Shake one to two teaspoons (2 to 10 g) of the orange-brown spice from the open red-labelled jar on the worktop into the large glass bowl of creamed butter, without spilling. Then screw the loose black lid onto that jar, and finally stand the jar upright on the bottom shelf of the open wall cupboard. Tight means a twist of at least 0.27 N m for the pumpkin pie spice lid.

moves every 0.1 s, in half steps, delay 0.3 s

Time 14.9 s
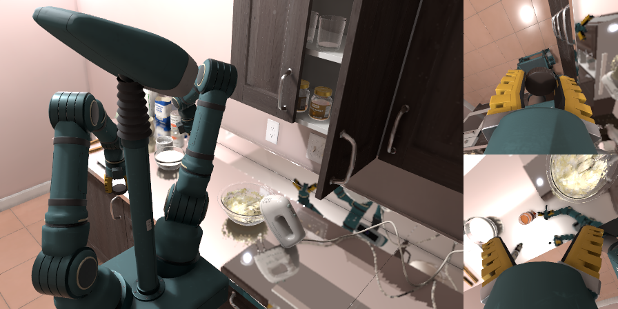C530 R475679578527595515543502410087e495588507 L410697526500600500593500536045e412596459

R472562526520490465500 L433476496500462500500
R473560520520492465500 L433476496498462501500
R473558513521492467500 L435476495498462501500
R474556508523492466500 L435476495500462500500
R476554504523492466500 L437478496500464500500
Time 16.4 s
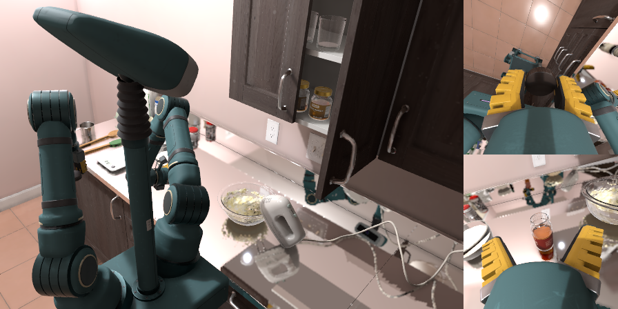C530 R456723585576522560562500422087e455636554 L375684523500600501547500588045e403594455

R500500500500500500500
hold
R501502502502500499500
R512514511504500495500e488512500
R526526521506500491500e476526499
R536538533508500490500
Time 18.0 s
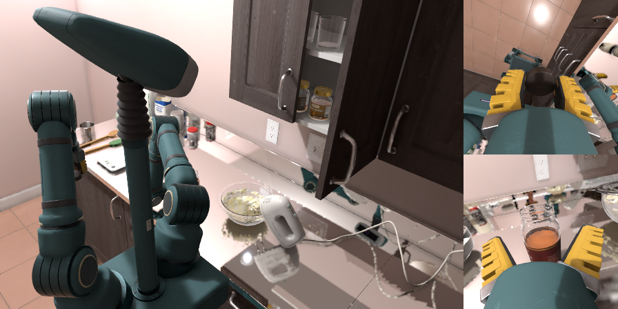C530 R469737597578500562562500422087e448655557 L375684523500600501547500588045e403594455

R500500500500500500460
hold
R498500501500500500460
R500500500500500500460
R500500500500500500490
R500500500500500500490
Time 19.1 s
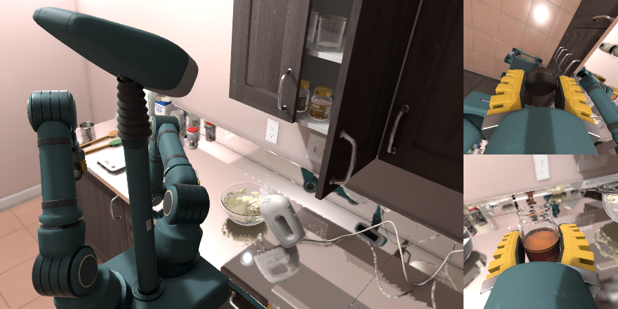C530 R469737597578500563563500422051e448654557 L374684523500600501547500588045e403594455

R502480499
R505458497
R509426492e521428488
R514404488e528410481
R521392481496504501500e539392472
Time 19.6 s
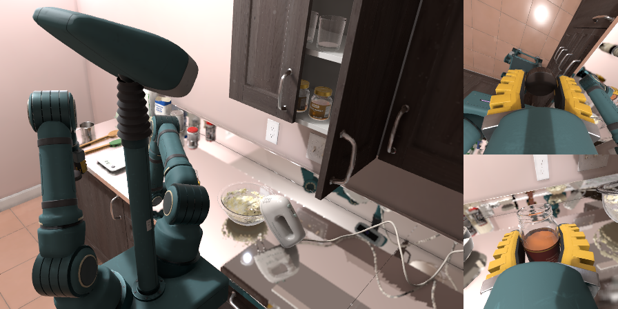C530 R469736597578500563563500422051e448653557 L374685523500600501547500588045e403594455

R533398474491510504500
R546422460486518507500
R556446451479524509500
R559476447473526510500
R559492447473526513500
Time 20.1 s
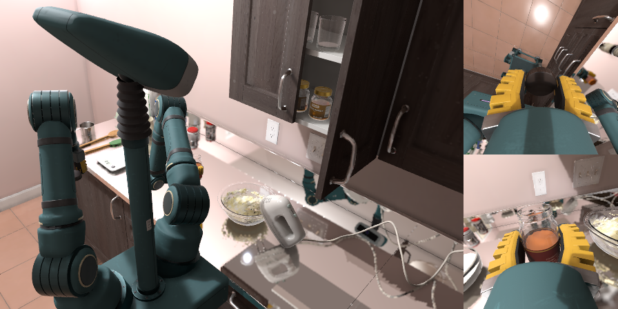C530 R474713593579503561561498421051e456630551 L374684523500600501547500588045e403594455

R557500448474526512500
R557500448474528512500
R557500448472528511500
R559500447472528511500
R559500447473528513500
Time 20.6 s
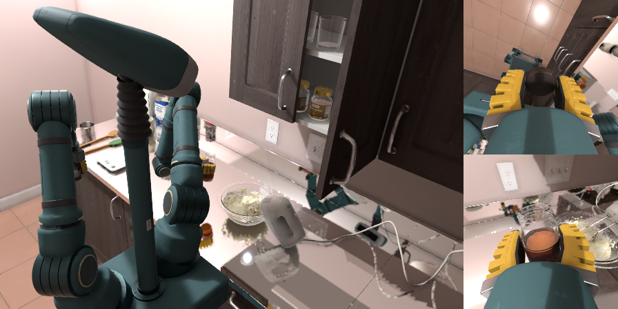C530 R488706580589522540543485411051e469615544 L374684523500600501547500588045e403594455

R557500448474528512500
R554500450473526513500e546482482
R551502454473524513500e546484482
R543504464471520517500
R532506476470514520500
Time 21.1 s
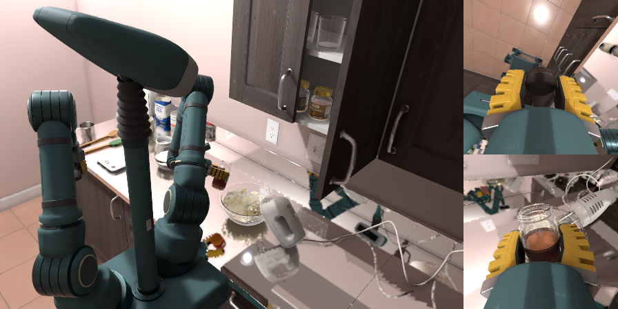C530 R503706567592538510524467409051e479609539 L375684523500600501547500588045e403594455

R521508491470508524500
R513512501472504526500
R507512507472500526500
R505512508473500528500
R504512509473500528500
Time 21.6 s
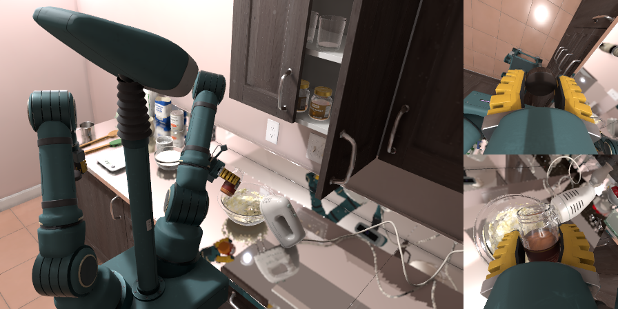C530 R513707559585551485517447417051e489606535 L374684523500600501547500588045e403594455

R505514508473500528500
R507514510472500526500
R508516512473500528500
R509516513471500529500
R509518513473500528500
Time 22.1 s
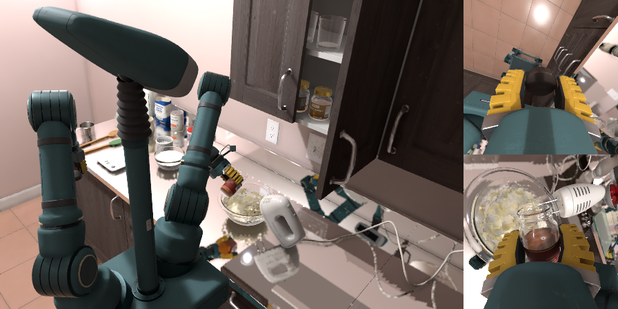C530 R515711561571564469531433433051e493606535 L374684523500600501547500588045e403594455

R508516512475500524500
R505514508478500522500
R503510505482498519500
R505508504482500517500
R504508502485500514500
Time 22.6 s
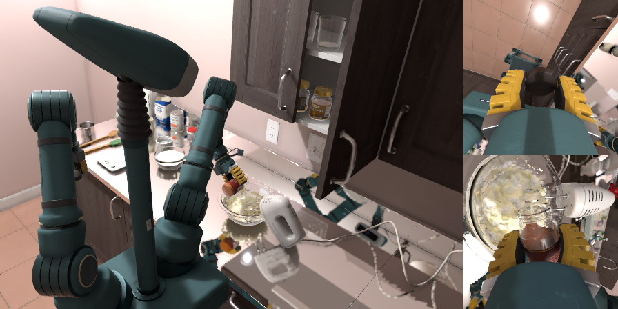C530 R517715564555569453548428450051e497612539 L375684523500600501547500588045e403594455

R504506502486500512500
R501504502
hold
hold
hold
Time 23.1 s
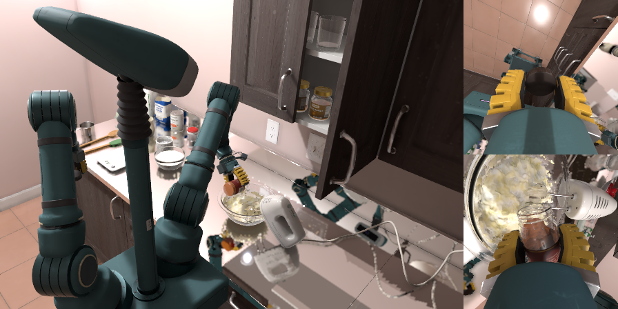C530 R518718565545568442558429461051e500617542 L375684523500600501547500588045e403594455

hold
hold
R490494488499500503500
R482492480498500504500
R496494493496500505500
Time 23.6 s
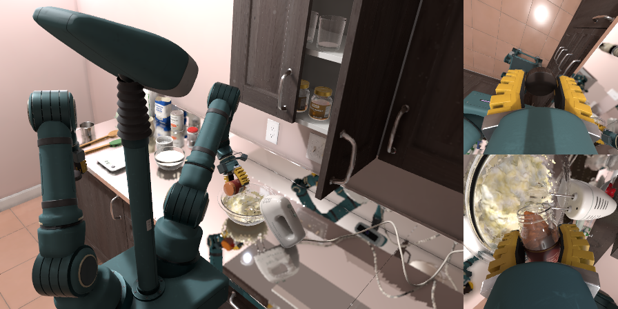C530 R518718565545568442559429462051e500617543 L375684523500600501547500588045e403594455

R512500511495500503500
R506500506495500503500
R492496491497500502500
R495496496498500504500
R509500511
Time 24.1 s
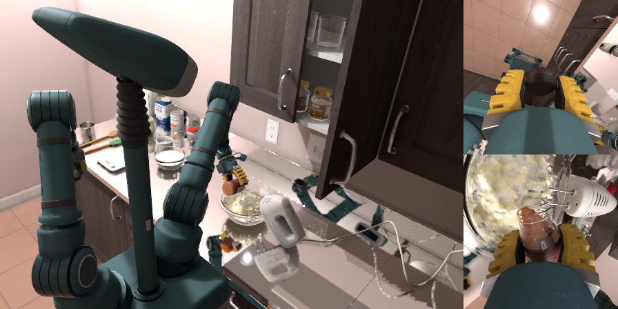C530 R518717564543568440561429464051e500617542 L374684523500600501547500588045e403594455

R505500504497500502500
R492496491
R495496496500500500500
R508500509
R505502504 L500500500
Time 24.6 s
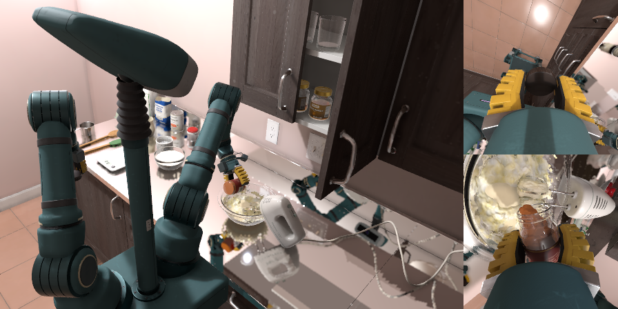C530 R518717564541567438562430465051e501617542 L375684523500600501547500588045e403594455

R492498491
R495498496
R508500509
R505500504
R492498491
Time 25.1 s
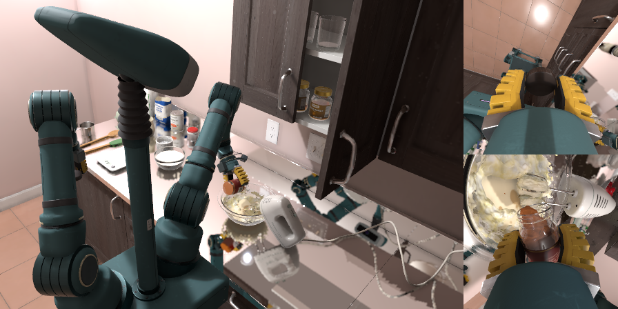C530 R517717563541567438562430465051e500617542 L375685524500600500547500588045e403594455

R495498496
R508500509
R505500504
R492498491
R495498496
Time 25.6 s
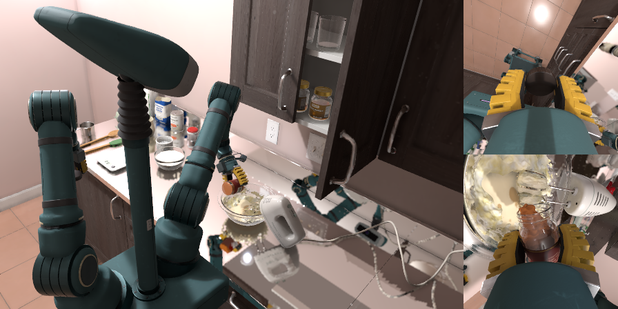C530 R517717563541567439562430465051e500616542 L375684523500600501547500588045e403594455

R509502511
R514504515
R508502509
hold
hold
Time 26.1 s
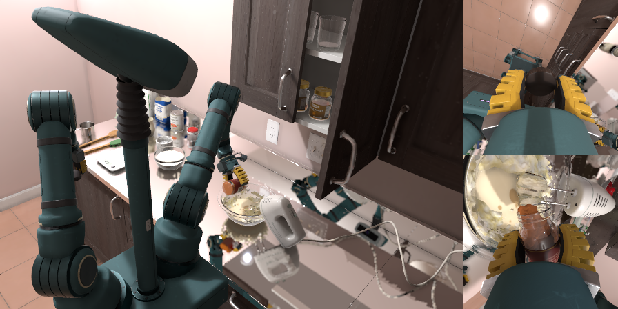C530 R517717564541567439562430465051e500617543 L374684523500600501547499588045e403594455

hold
hold
hold
hold
R497498499506500494500
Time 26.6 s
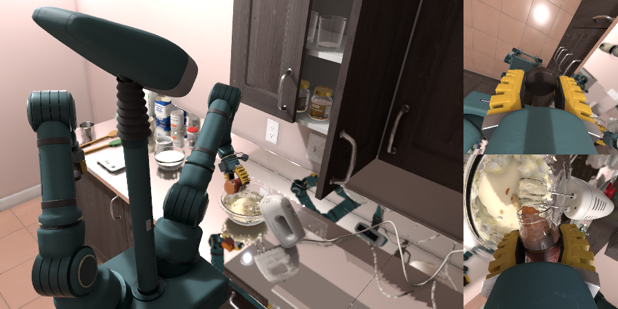C530 R519717565541567439562430465051e501618543 L374684523500600501547500588045e403594455

R497498499511500488500
R496494498518502481500
R494492494522504476500
R495488492522510471500
R495488489518514469500
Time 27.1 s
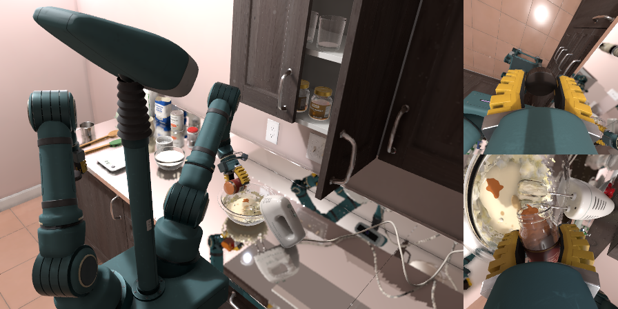C530 R518717565545568442558428461051e499616542 L375684523500600501547500588045e403594455

R495486489513520470500e492496498
R494486487511524469500
R495484484509526470500
R495484484509526470500
R494484487510526472500
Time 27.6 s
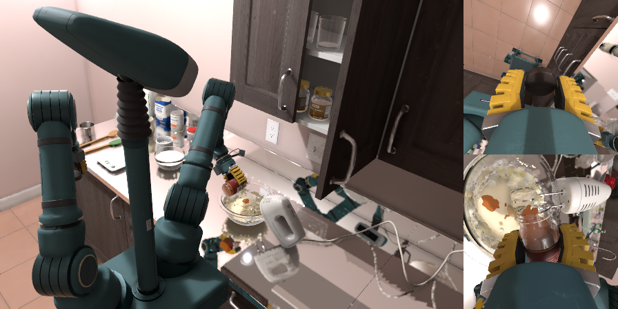C530 R517714563556564447533424444051e496613541 L374685523500600501547500588045e403594455

R494486487510526472500
R494486487509526470500
R495484484509526470500
R494484487507526471500
R493486486507526471500
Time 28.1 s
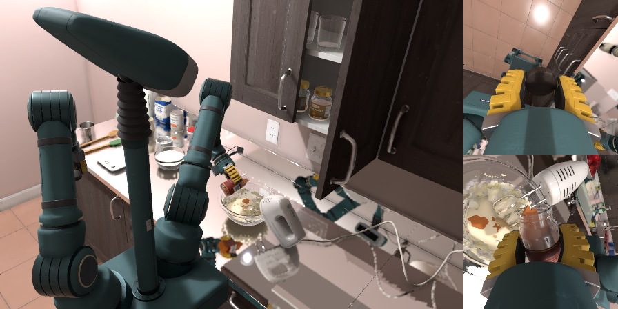C530 R516711559558555440502426433051e493613542 L374684523500600501547500588045e403594455

R493488486509524470500
R490488485509524470500
R487490484507526471500
R483492482506526470500
R481496482505526468500
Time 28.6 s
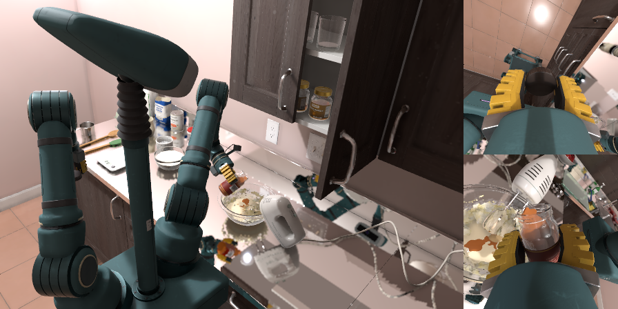C530 R514707556557545431467436431051e490614543 L375684523500600501547500588045e403594455

R478498481504526469500
R475500483504526469500
R473502482504526469500
R471502481502528470500
R469502482501528473500
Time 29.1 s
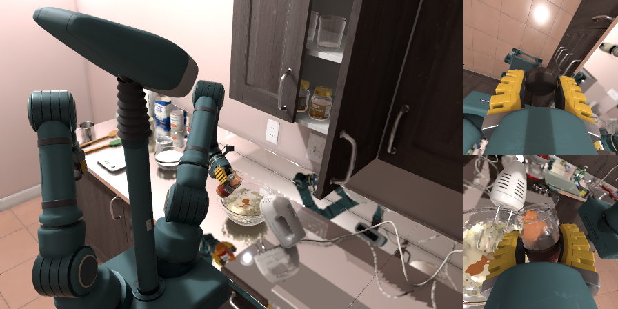C530 R510705551551534421436453439051e487617545 L374684523500600501547500588045e403594455

R467504486502530474500
R463508488501532476500 L500500500499498498500
R458508491498536479500 L506502506499492498500
R455510494499538484500 L515504512500486500500
R452512496500538486500 L529506522500478500500
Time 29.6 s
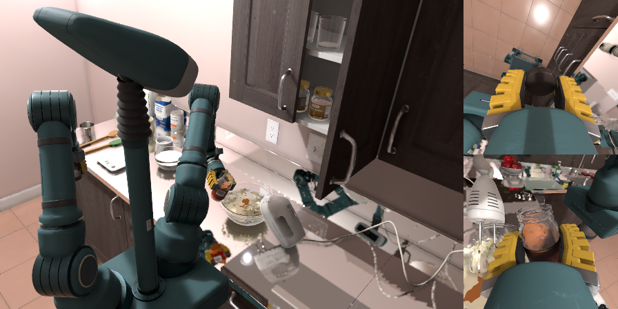C530 R502706546538525411414474457051e483620548 L374684523500600501547500588045e403594455

R450514497500538488500 L538506528500472500500
R446514502500540493500 L544508534500466500500e543514529
R446514505499542496500 L544510534500464500500
R447514506501540497500 L544510534500464500500
R444516506501542497500 L544508534500464500500
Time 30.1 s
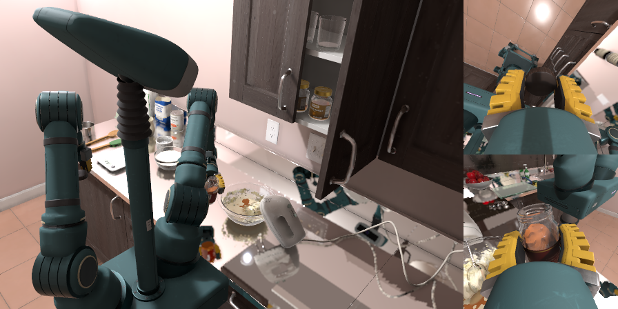C530 R490709545510521403402489487051e482625551 L380685527500600500533500594045e406596458

R444516506500542500500 L544508534500464500500
R445516507500542500500 L544508534500464500500
R444516510500542500500 L545510535500464500500
R446516509500540500500 L543510532500464500500
R446516512499540503500 L543510532502464499500
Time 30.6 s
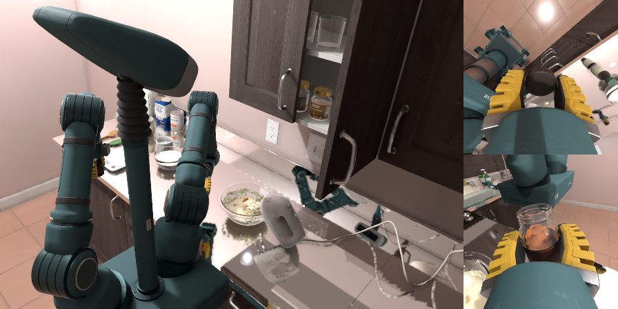C530 R476713546476520405403492523051e483628553 L391688536500600500502500600045e417601465

R447514514499542503500 L544508534502464499500
R449514517499542503500 L544508534500464500500
R450514519497542502500 L545508535500464500500
R451514520495542503500 L544510534500464500500
R452514522496542505500 L544510534500464500500
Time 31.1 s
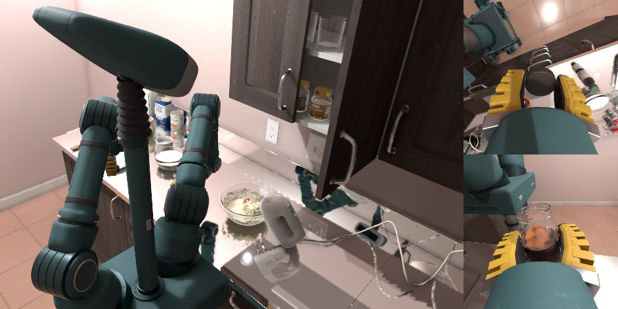C530 R461717549444519420417492556051e485631554 L402690545501600500469500595045e425607471

R453514524496542505500 L544510534500464500500
R457514526494540506500 L544508534500464500500
R457512529493540507500 L544508534500464500500
R458514530493540507500 L545510535502462499500
R459512532493538507500 L543510532502464499500
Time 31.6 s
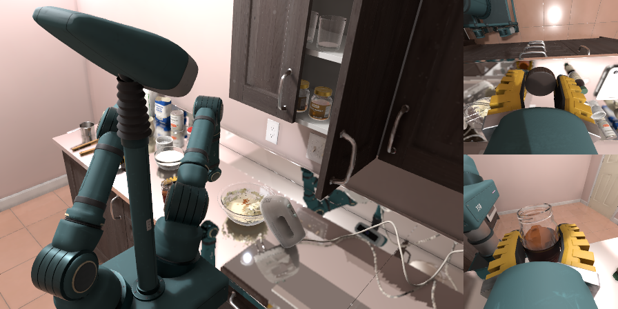C530 R449721554418514445443492582051e487634555 L413692554500600500440500580045e433615477

R459512532493540507500 L543510532500464500500
R460512531493540507500 L540512531500466500500
R463512531493538507500 L539518530500466500500
R470508524494530506500 L529524522502470499500
R479506516496522505500 L517528515502474499500
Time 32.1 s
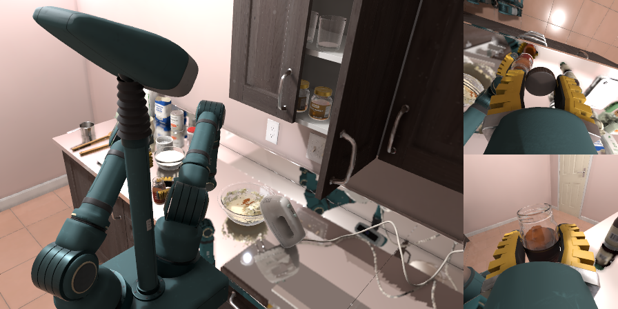C530 R438724562403506475475496597051e489639557 L425695563500600500417500556045e439625482

R488502508 L507536507500476500500
L504542502500478500500
L500544500500482500500
L500536500500486500500
L500520500500490500500
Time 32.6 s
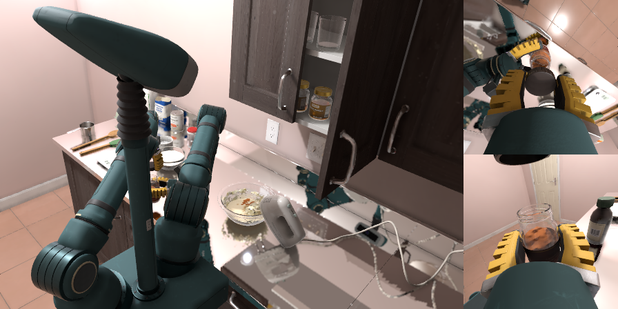C530 R431727568400500499499501600051e490643558 L431701568500600500405500533045e441634486

hold
hold
hold
hold
hold
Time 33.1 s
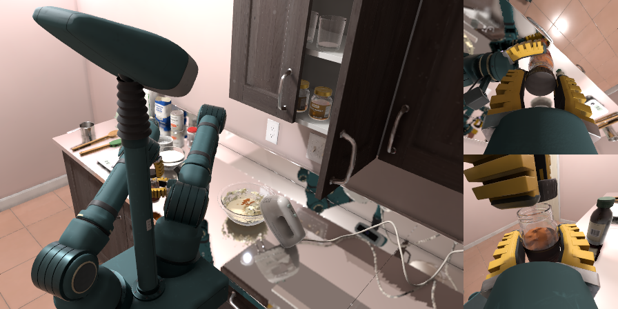C530 R431727568400500499499500600051e490643558 L431709568500600500402500522044e442637487

hold
hold
hold
hold
hold
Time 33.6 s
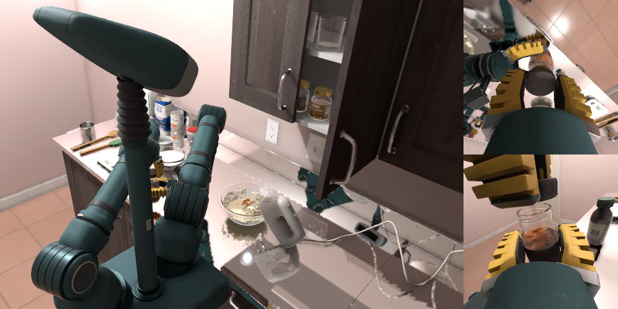C530 R431727568400500499499500600051e490643558 L431709568500600500402500522044e442637487

hold
hold
hold
hold
hold
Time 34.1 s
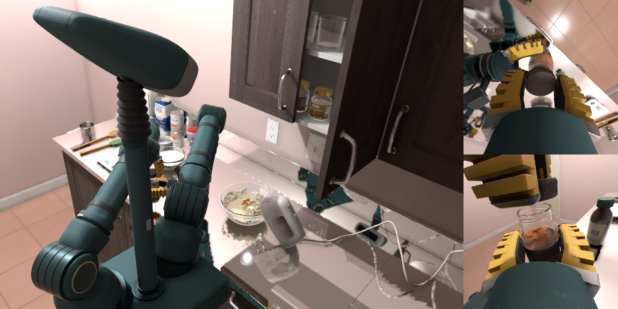C530 R431727568400500499499500600051e490643558 L431709568500600500402500522044e442637487

hold
hold
hold
L498504497
L498508494
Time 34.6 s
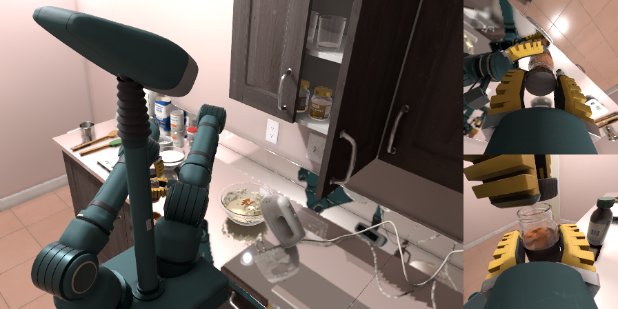C530 R431727568400500499499500600051e490643558 L431709568500600500402500522044e442637487

L499510496
L501510497
L500512500
L500512500e507510503
L500512500
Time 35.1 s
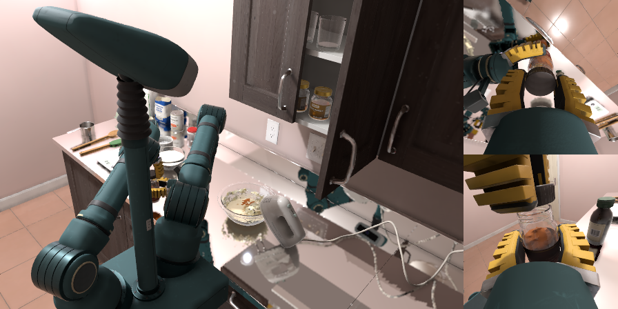C530 R431727568400500498498500600051e490643558 L431710567500600500402500522044e443637487

L500512500
L500512500
L500512500
L500510500
R500498500 L500500500
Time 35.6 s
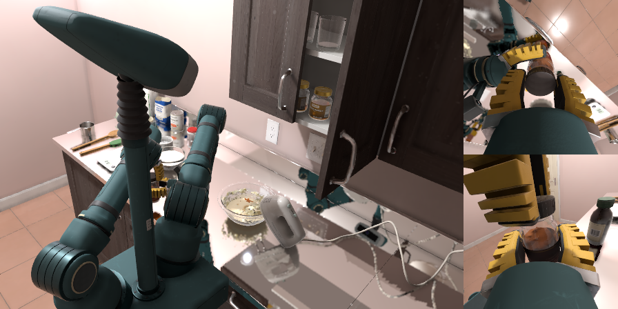C530 R431727568400500499499500600051e490643558 L431713567500600500402500522044e443639488

R500498500 L500498500
L500498500
hold
hold
hold
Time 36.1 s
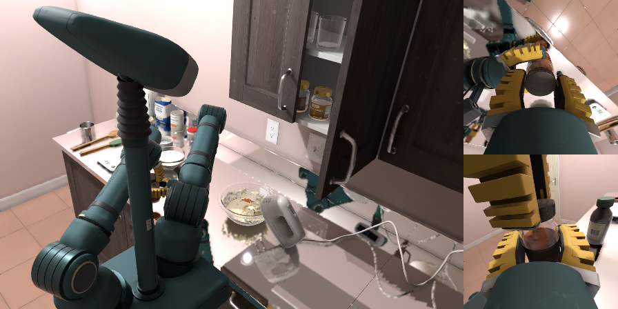C530 R431727568400500499499501600051e490643559 L431714567500600500402500522045e443639488

hold
hold
hold
L502500499500510500500
L502502499500532500500
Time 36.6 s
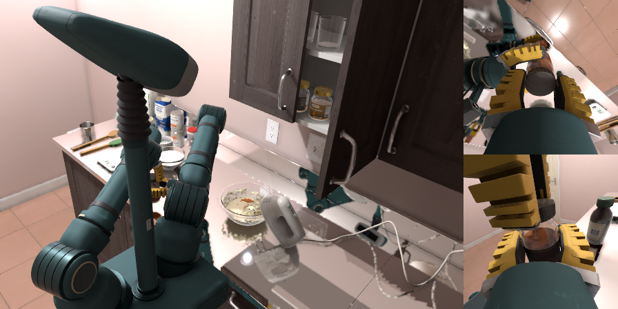C530 R431727568400500499499501600051e490643558 L431714567500600500402500522044e443639488

L500504500499554498500
L498506501499572498500
L498506501499584498500
L500504500500590500500
L500504500500588500500
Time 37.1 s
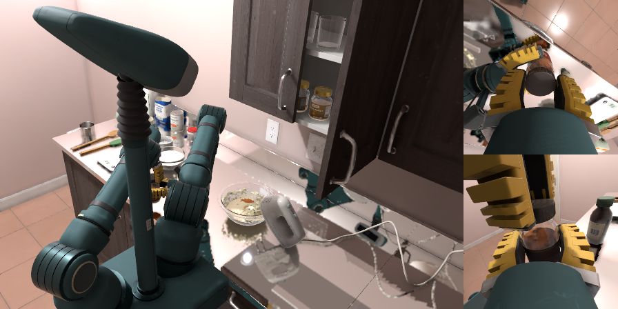C530 R431727568400500499499501600051e490644559 L431714567500600500409500541045e442639488

L501504502500588500500
L501504502497588499500
L501504502497590499500
L502504499500590500500
L502504499500588500500
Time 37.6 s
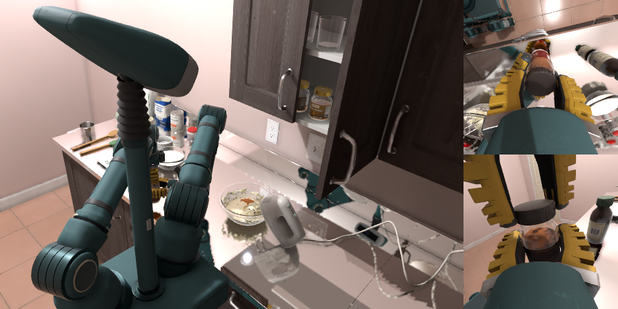C530 R431727568400500499499501600051e490644559 L431714568500600501463500593045e437636488

L503504501498586501500
L503506501498588501500
L503506501497590499500
L502504499497590499500
L502504499500590500500
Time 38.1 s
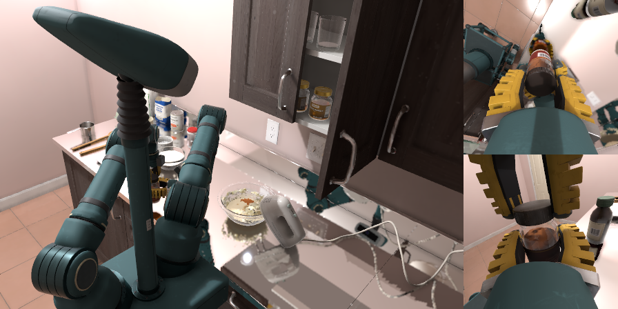C530 R431727568400500499499501600051e490644559 L431714568500600500539500592045e432635489

L502504499500588500500
L503506498498588501500
L503506498498588501500
L502504496498590501500
L501504497500588500500
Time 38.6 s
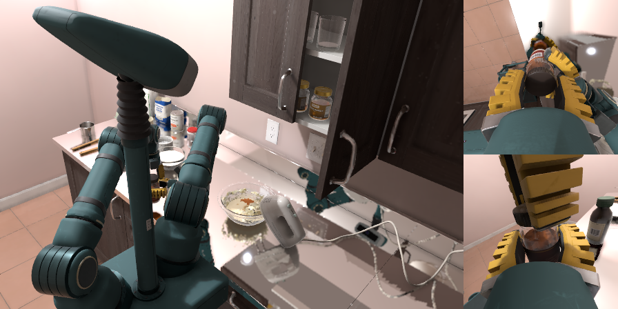C530 R431727568400500499499501600051e490644559 L431714568500600500593500537045e427635490

L501504497500588500500
L501506497498588501500
L501506497498588501500
L501506497500586500500
L501504497500574500500
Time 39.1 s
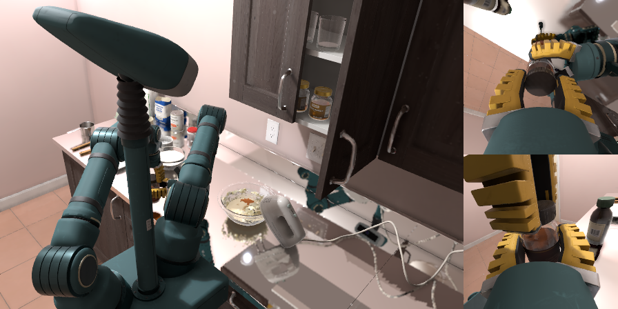C530 R431727568400500499499500600051e490644559 L432715568500600500591500459045e421634490

L501504497500564500500
L501506497500558500500
L501506497500556500500
L499506496500556500500
L499506496500556500500
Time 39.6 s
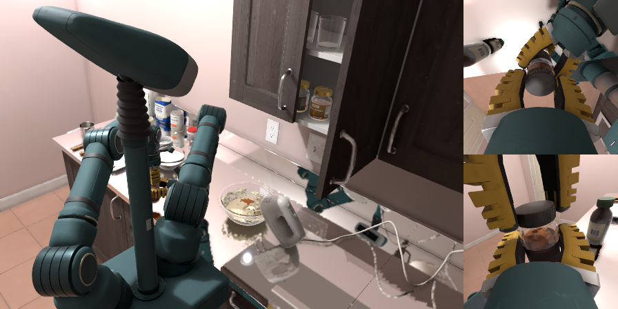C530 R431727568400500499499500600051e490644559 L432715568500600500544500410045e417635491

L499506496500558500500
L499506498500554500500
L499506498500542500500
R500500500500500500500 L500500500500486500500
hold
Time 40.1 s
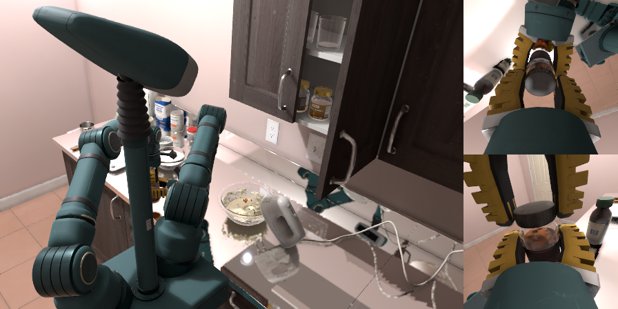C530 R431727568400500499499500600051e490643559 L432715568500600500495500400045e413636491

hold
hold
hold
hold
hold
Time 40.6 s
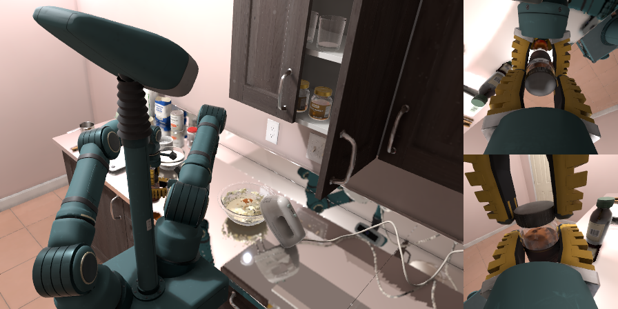C530 R431727568400500498498499600052e490644559 L432715568499600500491500400045e413636491

hold
hold
hold
hold
hold
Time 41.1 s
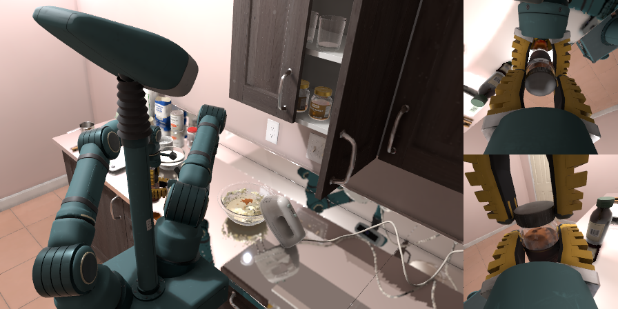C530 R431727568400500498498499600052e490644559 L432715568499600500492500400045e413636491

hold
hold
hold
hold
hold
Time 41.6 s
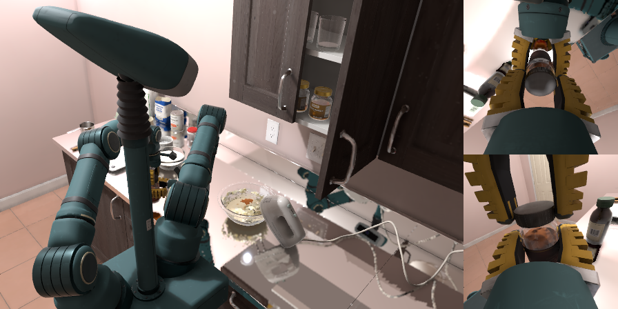C530 R431727568400500498498499600052e490644559 L432715568499600500492500400045e413636491

hold
hold
hold
hold
hold
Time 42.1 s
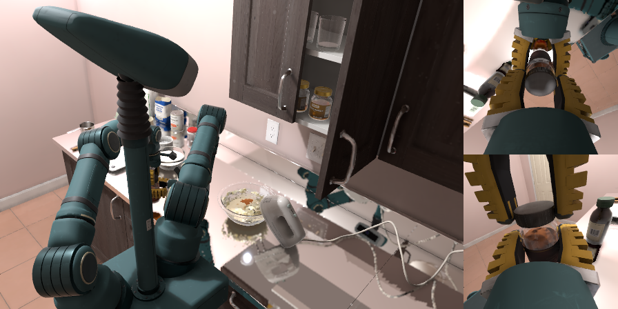C530 R431727568400500498498499600052e490644559 L432715568499600500492500400045e413636491

hold
hold
hold
hold
hold
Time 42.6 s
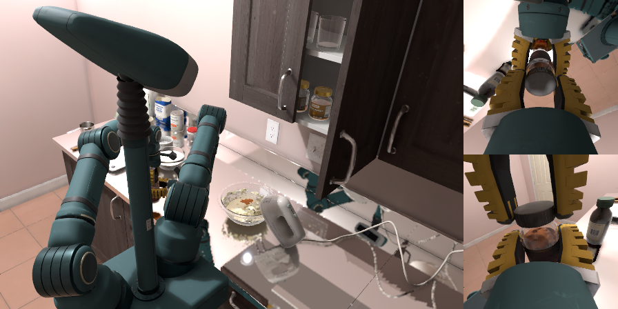C530 R431727568400500498498499600052e490644559 L432715568499600500492500400045e413636491

hold
hold
hold
hold
hold
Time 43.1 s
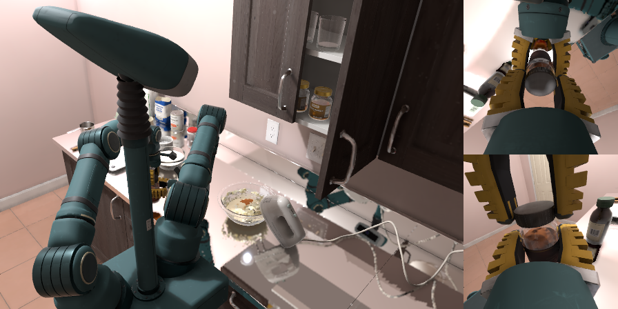C530 R431727568400500498498499600052e490644559 L432715568499600500492500400045e413636491

hold
hold
hold
hold
hold
